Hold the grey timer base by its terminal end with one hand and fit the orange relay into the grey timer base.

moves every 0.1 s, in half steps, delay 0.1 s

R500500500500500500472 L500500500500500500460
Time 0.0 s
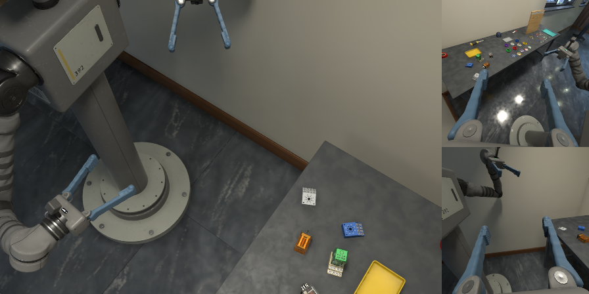C562 R427753369564507577577493436124e331797360 L481719436505550414400498493124e506752536

R513506500498502504500 L507510492500500500460
R532514498494506509500 L518524484500500500460
R563528497491514517500 L533548467502498499460
R594542494487520525500 L551570451503498500466
R615554492483526533500e549484465 L562586440
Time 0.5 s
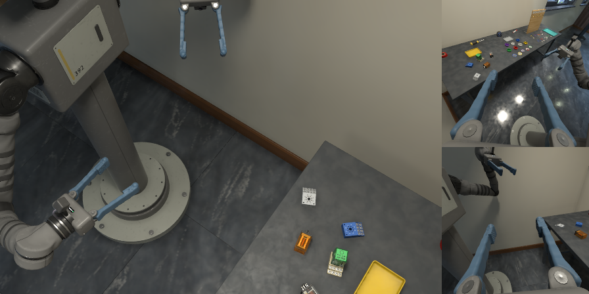C562 R435757368567515573574496433096e334796357 L485725432506551414400499493079e505756536

R627558491481530535500 L570596434503498500500
R632562492481532537500 L573602431502496499500
R634562491482534536500 L573602431502496499500e474566482
R636564487484536535500 L575604430502496499500e475564477
R635564485486538534500 L575602430502496499500e475558471
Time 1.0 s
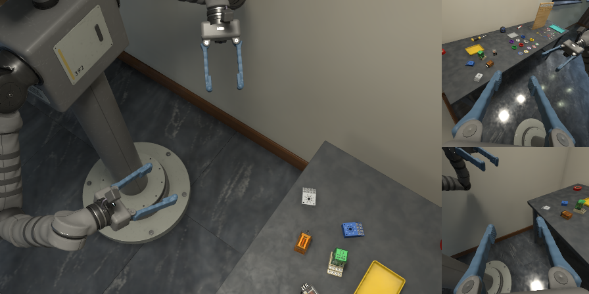C562 R461769367573540556559505419096e348791349 L499744418506552415400498491064e500768533

R635566485487540533500 L575602430502496499500e476552468
R635566485488540530500e609488497 L573602431502496499500e478548464
R635566482489542529500e613490506 L573602431502496499500
R634566481491542527500e617490514 L573602431502496499500
R634568481491544524500e615488518 L575602430503496498500
